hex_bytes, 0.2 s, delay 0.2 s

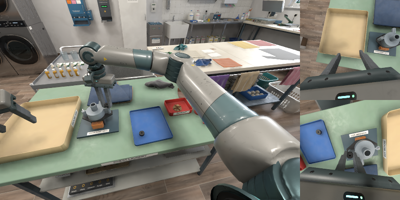R -220 422 470, 0 100 0, -99 0 14, 25. L -473 349 284, -20 91 35, 88 0 48, 77. Base. Head -25 40. Camera 559, 0 64 77, 100 0 0

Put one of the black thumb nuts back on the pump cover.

7F78067FB7FC7FED12FEB80080080080080080065E800800800800800
